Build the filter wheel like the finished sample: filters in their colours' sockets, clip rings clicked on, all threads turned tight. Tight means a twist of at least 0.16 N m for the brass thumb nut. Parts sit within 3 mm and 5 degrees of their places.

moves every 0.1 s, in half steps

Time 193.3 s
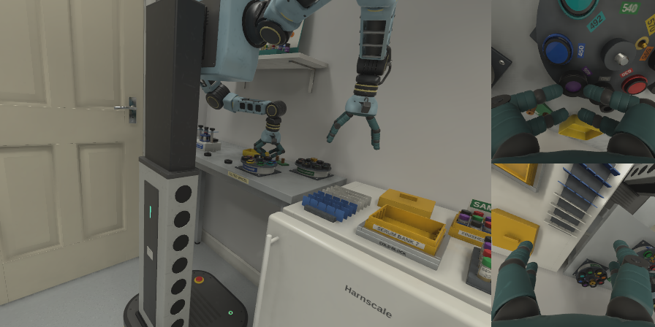C514 R585519432504598517404499528112t519434631i519566631m481566631r481434631e543432368 L533558516498597524400500494023t518520608i519480608m481486607r481514607e470498545

hold
L498498502
hold
hold
L498498502t500498499i500502499
L498494502t500501500i500499500
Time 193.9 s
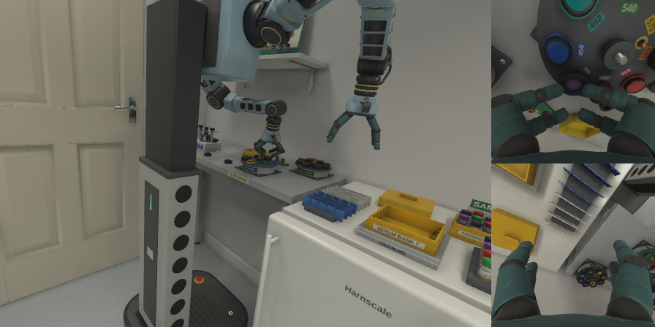C514 R585519433504599517404499528112t519434631i519566631m481566631r481434631e543432368 L533557516498597526400500494022t519519609i519481609m481486607r481514607e470498544

L491484511500506498500t500503500i500497500m500498500r500502500
L480472524500514498500t500505500i500495500m500495500r500505500
L460470547500532498500m500491501r500509501
L440476573500550500500m500492502r500508502
L423498595500568500500m500494502r500506502
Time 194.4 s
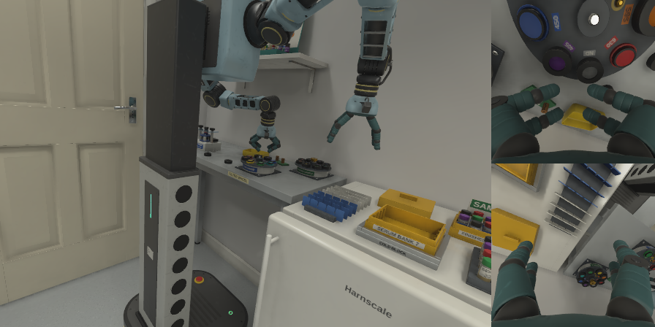C514 R585519433504598517404499528112t519434631i519566631m481566631r481434631e542432368 L527553523504597525401501512032t519524609i519476609m481478608r481522608e465497552

L414524605500580502500e390456603
L420548597502580502500m500498501r500502501e393456587
L430562580502570502500i500499501e409460564
L448562554500552500500
L467554535500534500500m500499500
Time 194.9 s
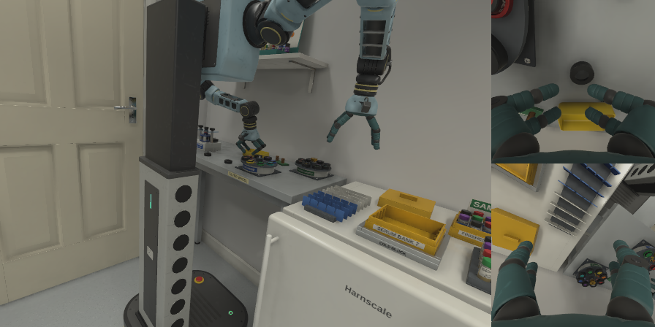C514 R585519433504599517404499528112t519434631i519566631m481566631r481434631e542432368 L515562539515597522416500555033t519524609i519475610m481476609r481524609e446490568

L481536518
hold
hold
hold
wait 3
L496506498
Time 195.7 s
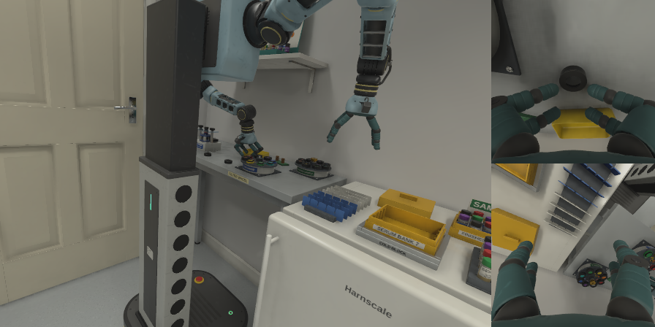C514 R585519433504599517404499528112t519434631i519566631m481566631r481434631e543432368 L513566541516597521419500559033t519524609i519475610m481475609r481524609e443489569

L496512496
L496512496
hold
hold
hold
